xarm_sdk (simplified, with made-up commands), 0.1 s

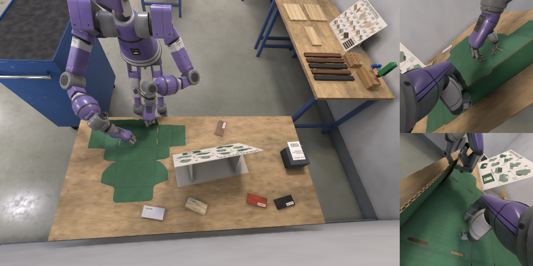R 554 -50 17, 11 0 -99, 17 99 1, 27, tips 15 25 124, 21 67 125, 4 67 125, -12 68 122. L 453 76 60, 0 0 -100, -100 10 0, 2, tips 17 -32 108, 19 -53 106, 6 -45 62, -10 -43 56. Base. Camera 1019 259 1039, -44 10 -89, 8 99 8
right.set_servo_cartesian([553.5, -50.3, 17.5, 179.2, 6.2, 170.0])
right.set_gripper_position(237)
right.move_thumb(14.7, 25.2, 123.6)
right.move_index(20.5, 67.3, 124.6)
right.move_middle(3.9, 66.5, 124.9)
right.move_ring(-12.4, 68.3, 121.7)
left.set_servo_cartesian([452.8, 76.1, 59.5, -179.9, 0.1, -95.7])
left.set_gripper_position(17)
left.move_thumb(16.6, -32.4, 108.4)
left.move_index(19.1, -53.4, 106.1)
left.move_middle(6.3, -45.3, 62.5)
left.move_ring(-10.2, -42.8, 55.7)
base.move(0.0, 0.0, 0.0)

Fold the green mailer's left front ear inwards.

right.set_servo_cartesian([550.9, -52.9, 1.3, 180.1, 5.8, 170.2])
right.set_gripper_position(23)
right.move_thumb(16.7, 44.2, 119.6)
right.move_index(20.5, 56.3, 122.6)
right.move_middle(3.9, 61.5, 123.9)
left.set_servo_cartesian([452.4, 73.0, 70.5, -180.1, 0.1, -96.2])
left.set_gripper_position(33)
left.move_thumb(16.6, -30.4, 108.4)
left.move_index(19.1, -54.4, 106.1)
left.move_middle(6.3, -45.1, 63.2)
left.move_ring(-10.2, -42.8, 55.6)
base.move(0.0, -0.1, 0.0)
